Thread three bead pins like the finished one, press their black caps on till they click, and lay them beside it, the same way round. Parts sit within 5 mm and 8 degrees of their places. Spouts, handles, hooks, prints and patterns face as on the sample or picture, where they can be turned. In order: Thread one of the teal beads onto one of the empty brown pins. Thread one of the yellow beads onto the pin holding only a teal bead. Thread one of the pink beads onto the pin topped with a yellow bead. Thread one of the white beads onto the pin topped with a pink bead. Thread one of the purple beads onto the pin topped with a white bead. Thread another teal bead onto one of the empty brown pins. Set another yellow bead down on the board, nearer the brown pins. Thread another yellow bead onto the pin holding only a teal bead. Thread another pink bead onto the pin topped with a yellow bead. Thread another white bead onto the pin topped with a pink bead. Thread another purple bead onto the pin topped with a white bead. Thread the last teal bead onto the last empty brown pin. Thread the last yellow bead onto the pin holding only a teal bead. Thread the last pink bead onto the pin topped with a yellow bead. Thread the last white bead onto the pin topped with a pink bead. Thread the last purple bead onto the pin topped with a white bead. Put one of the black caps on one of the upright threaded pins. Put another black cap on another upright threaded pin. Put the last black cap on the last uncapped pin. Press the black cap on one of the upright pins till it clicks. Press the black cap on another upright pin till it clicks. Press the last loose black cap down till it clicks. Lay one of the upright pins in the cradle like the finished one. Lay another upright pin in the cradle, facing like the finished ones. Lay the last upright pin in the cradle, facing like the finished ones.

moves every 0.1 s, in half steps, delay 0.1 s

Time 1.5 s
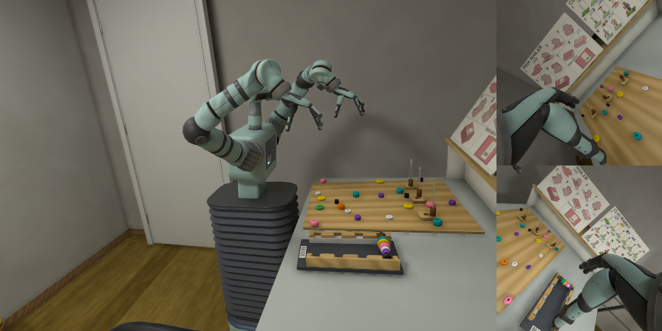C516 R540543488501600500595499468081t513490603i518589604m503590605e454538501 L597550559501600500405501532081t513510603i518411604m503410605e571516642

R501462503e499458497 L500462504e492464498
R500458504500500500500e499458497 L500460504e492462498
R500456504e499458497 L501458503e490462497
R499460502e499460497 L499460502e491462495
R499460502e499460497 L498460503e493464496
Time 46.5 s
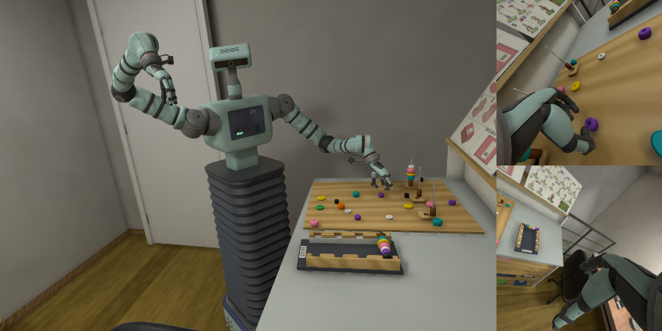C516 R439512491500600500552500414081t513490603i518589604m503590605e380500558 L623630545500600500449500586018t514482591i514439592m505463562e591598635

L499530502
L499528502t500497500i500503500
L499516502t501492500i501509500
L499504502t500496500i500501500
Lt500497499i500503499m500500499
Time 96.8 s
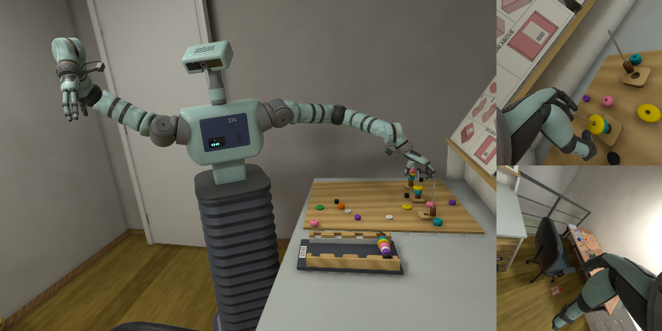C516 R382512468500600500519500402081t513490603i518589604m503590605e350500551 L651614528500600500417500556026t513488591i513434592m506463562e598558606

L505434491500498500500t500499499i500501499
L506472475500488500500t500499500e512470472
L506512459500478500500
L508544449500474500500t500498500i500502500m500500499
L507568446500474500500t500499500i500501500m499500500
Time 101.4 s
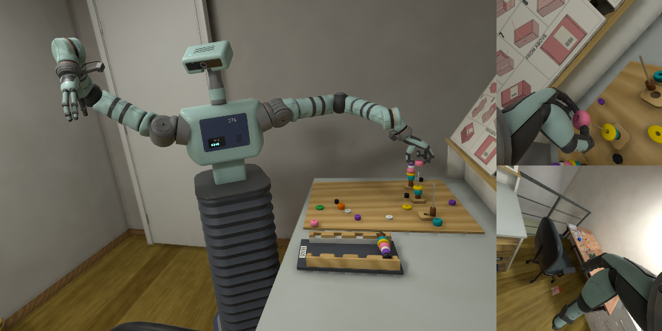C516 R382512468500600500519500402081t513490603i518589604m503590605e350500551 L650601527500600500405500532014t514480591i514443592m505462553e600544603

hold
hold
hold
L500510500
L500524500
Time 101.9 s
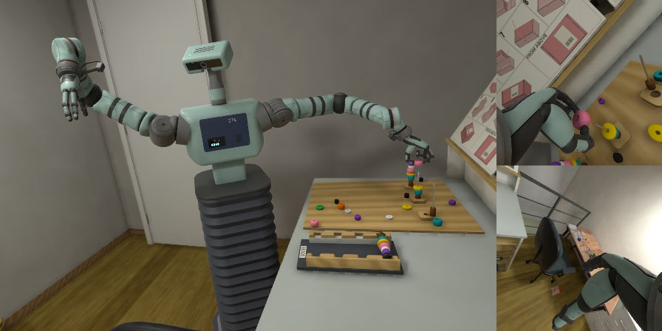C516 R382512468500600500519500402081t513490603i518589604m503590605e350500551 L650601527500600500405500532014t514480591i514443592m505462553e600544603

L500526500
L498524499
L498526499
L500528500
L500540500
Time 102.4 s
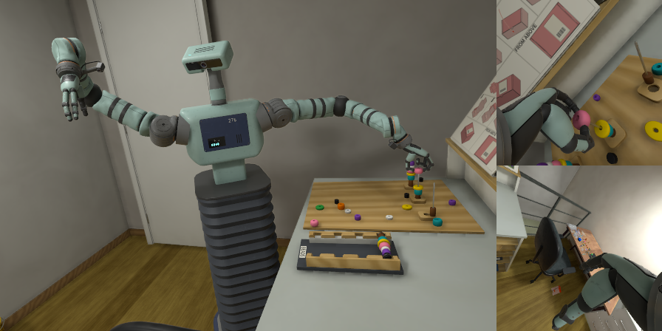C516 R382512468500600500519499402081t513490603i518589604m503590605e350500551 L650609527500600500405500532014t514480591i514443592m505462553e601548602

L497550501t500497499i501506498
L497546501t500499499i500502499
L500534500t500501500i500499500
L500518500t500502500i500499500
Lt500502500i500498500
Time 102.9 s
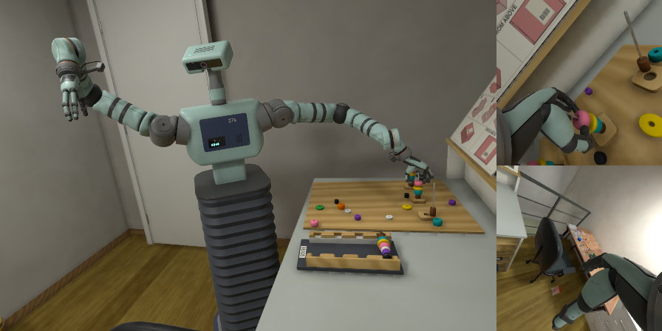C516 R382512468500600500519500402081t513490603i518589604m503590605e350500551 L650621527500600500405500532016t514481591i514442592m505462553e600556601

Lt500503500i500498500
Lt499506501i499493500m500500501
Lt499504500m500501505
Lt500502499i499496499m500500505
L500494500m500500505
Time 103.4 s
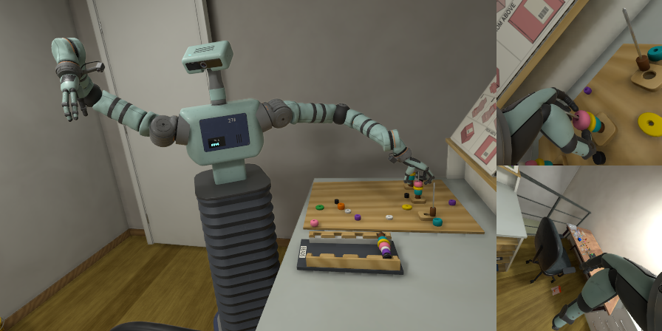C516 R382512468500600500519500402081t513490603i518589604m503590605e350500551 L650622527500600500405500532025t513486591i513435592m505463556e600556601

L501480503m500500505
L500460507
L500438512
L497426512m500500501
L468442506492498502500t500498500i500503500
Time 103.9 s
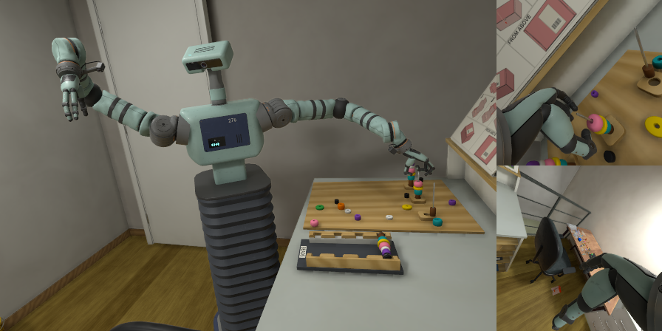C516 R382512468500600500519500402081t513490603i518589604m503590605e350500551 L651611529500600500405500532024t513486590i513435591m505463562e600550603

L436466498484494504500t500499500i500501500
L417492494481494505500t500498500i500502500
L406510490481494505500t500499500
L402518488480494506500i500502500
L401522487480494506500i500501500
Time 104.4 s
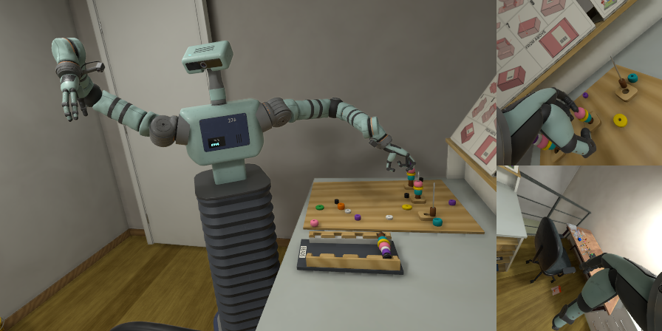C516 R382512468500600500519500402081t513490603i518589604m503590605e350500551 L631607527497599484404502528022t513484590i514437591m505463562e597550612

L401524487480494506500t500499500i500502500
L402522485479494508500i500500501e483548513
L402522485477494507500i500499500e480552509
L402524488478494505500i500501500e476562509
L405524487480494506500i500500499e470572503
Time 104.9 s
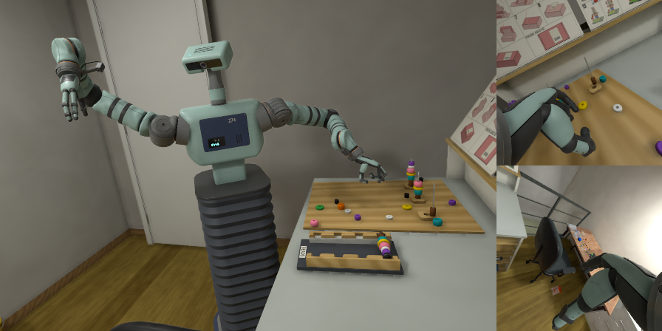C516 R382512468500600500519500402081t513490603i518589604m503590605e350500551 L603614523494593464402502521020t513483590i514438592m505463562e592563617

L408530486480494506500e462580501
L418544488481494507500e454580503
L435558491484496507500e451570503
L461554495491498504500e464546502
L485542498497500501500e481522500
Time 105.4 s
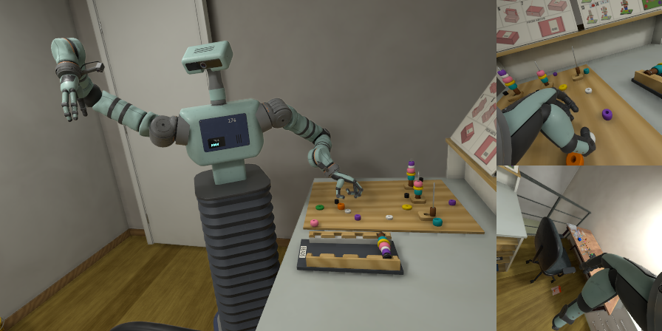C516 R382512468500600500519500402081t513490603i518589604m503590605e350500551 L581626519492585448401500515020t513483590i514438591m505463562e580585618

L497524501e494506499
hold
hold
hold
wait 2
L501498498
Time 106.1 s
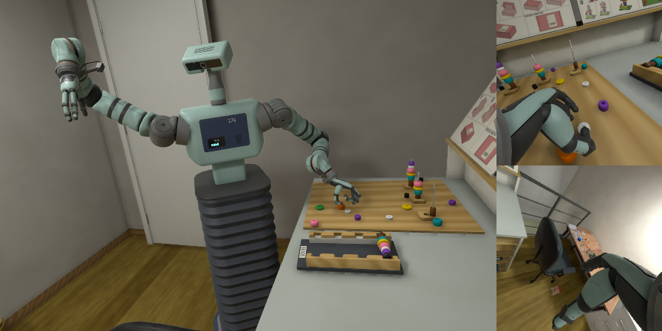C516 R382512468500600500519499402081t513490603i518589604m503590605e350500551 L580630519492585448401500516020t513483590i514438591m505463562e578588618

L504498498
hold
hold
L500498500
hold
L500506500
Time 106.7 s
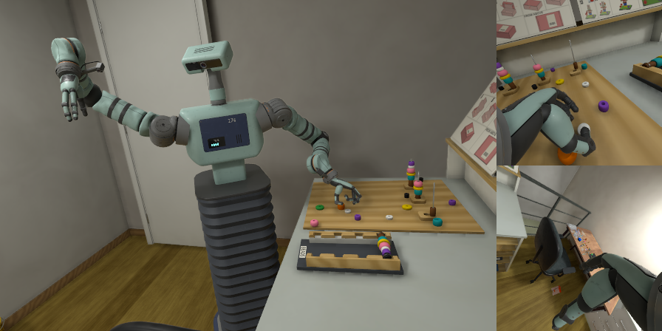C516 R382512468500600500519499402081t513490603i518589604m503590605e350500551 L581631519492585448401500516020t513483590i514438591m505463562e578588618

L501520498
L499530497
L500530500
L500522500t501495501i501505501
L500512500t501489500i501510501
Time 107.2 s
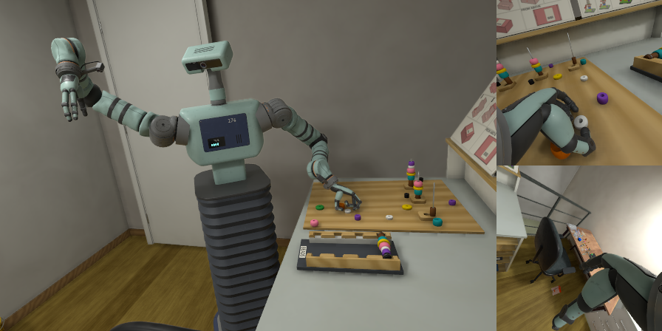C516 R382512468500600500519499402081t513490603i518589604m503590605e350500551 L581637519492585448401500516020t513483590i514438591m505463562e576590617

Lt500498500i500501500
Lt500497498i500502498m500500498
Lt500497498i500503498m500500497
Lt500497499i500503499
Li500502500m500500497
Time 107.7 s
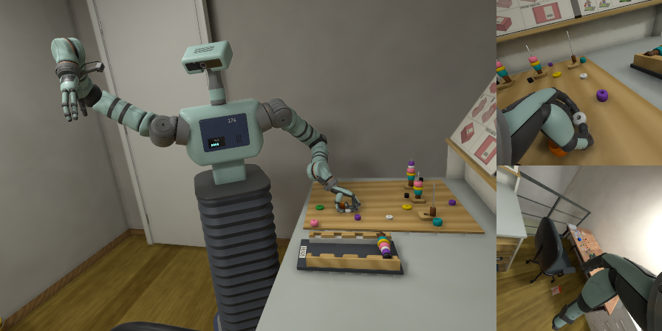C516 R382512468500600500519499402081t513490603i518589604m503590605e350500551 L581638519492585448401500516010t514477590i514444591m505463560e576590617

L503488499i500502500e508492498
L504468500m500500497e513484501
L527454502t501497499i501503499e523468505
L559446507m500500498e537444508
L581446509e544426513
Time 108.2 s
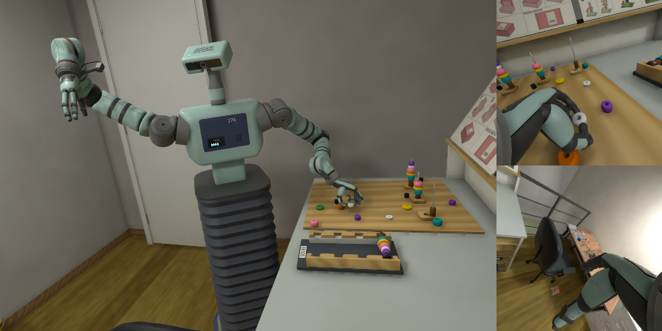C516 R381512468500600500519499402081t513490603i518589604m503590605e350500551 L585631519492585448401500516010t514476590i515444591m505463556e579586618

L593452509i500503499e542420511
L599456511t500497500e534420509
L599458511e527424505
L597458510e523428500
L597458510e519436495
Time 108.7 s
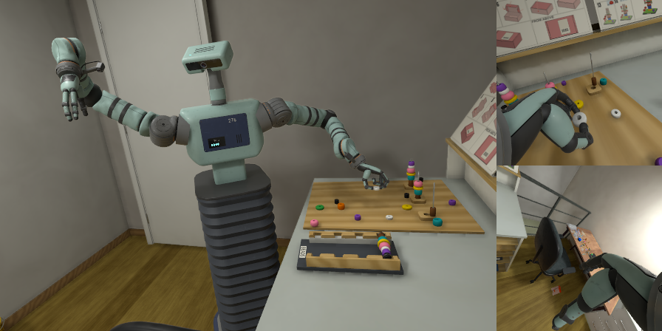C516 R382512468500600499519499402081t513490603i518589604m503590605e350500551 L611618522491585448401500516010t514476590i514444591m505463555e589564620

L597460510e517440491
L597458510t501496499i501504499m500500499e517442484
L597458510m500499498e513456487
L597460510e509484485
L582466508t500495498i500505498e507494488
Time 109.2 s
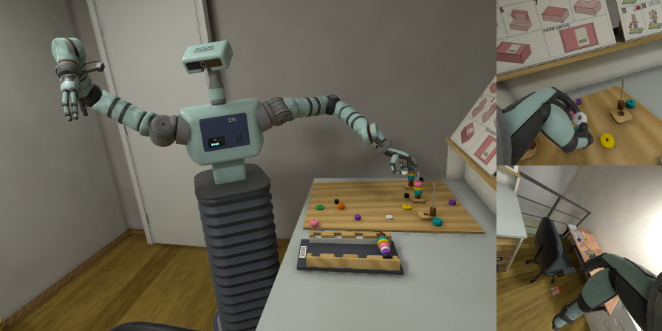C516 R382512468500600500519499402081t513490603i518589604m503590605e350500551 L639608525491585448401499516010t515476591i515444591m505462554e594547617

L560470506t500494498i501506498m500500499e507492488
L536482506e504498493
Li501506498
hold
L497498501
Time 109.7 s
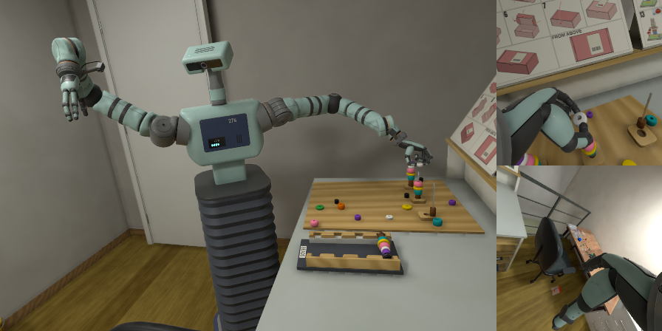C516 R382512468500600500519500402081t513490603i518589604m503590605e350500551 L651603526492585448401500516010t514476590i515445591m505462553e596546615

hold
L498506499
L496518500
L496522500
L497524501
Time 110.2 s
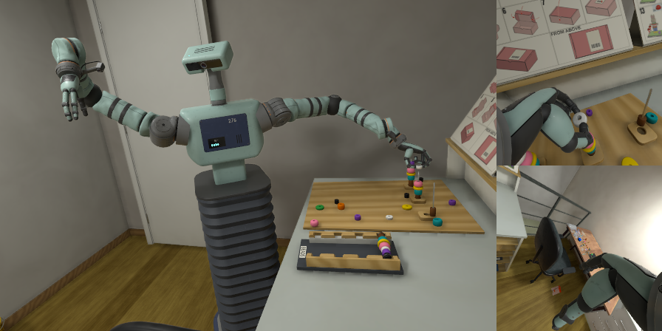C516 R382512468500600500519499402081t513490603i518589604m503590605e350500551 L650606526492585448401500516010t514476591i515445591m505462553e596547615

L498526499
L500532500
L500536500t500497499i500503499
L498536499t501500500i500501500
L497526501t500501500i500499500
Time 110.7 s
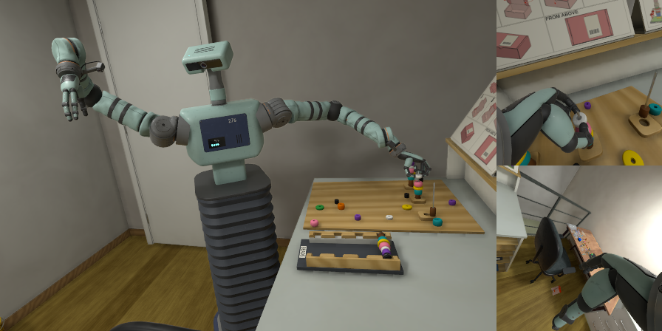C516 R382512468500600500519499402081t513490603i518589604m503590605e350500551 L650615526492585448401500516010t514476591i514445591m505462553e596554614

L499510502t500502500i500498500
Lt499502501i500498500
Lt499503501i500497500
Lt499505500i499496500m500501503
Lm500501506
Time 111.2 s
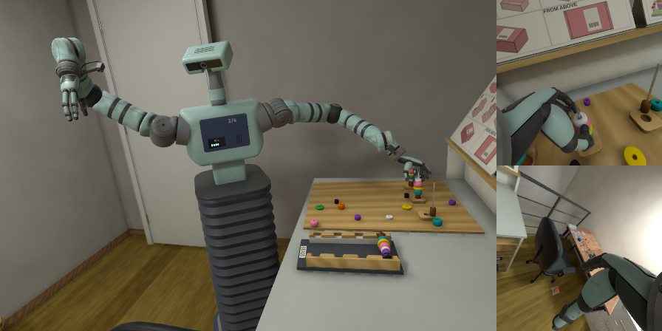C516 R382512468500600500519499402081t513490603i518589604m503590605e350500551 L650618526492585448401500516015t514479592i514441592m505462553e595557613

Lm500502506
Lm500500505
Lm500500504
L498498499
hold
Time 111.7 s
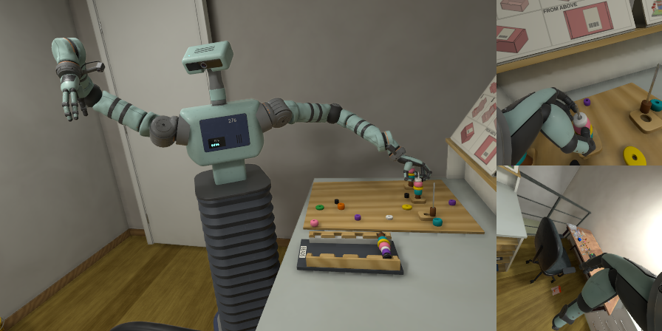C516 R382512468500600500519499402081t513490603i518589604m503590605e350500551 L650618526492585448401500516019t514483591i514439592m505464561e595557613

L498496499
hold
Lm500500501
L499494502
L500478504
L501458505
L503446507
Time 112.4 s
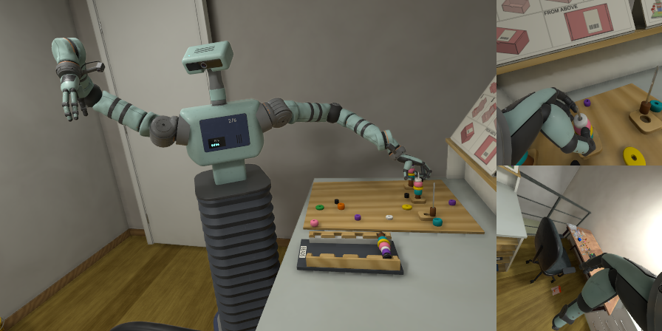C516 R382512468500600500519500402081t513490603i518589604m503590605e350500551 L650616526492585448401500516019t514483591i514439592m505464563e595555614

L508442502503500499500
L513458494513500498500
L519478484524500496500t500499500e521448454
L525494473531500495500e526440427
L530502466533500496500e524448414
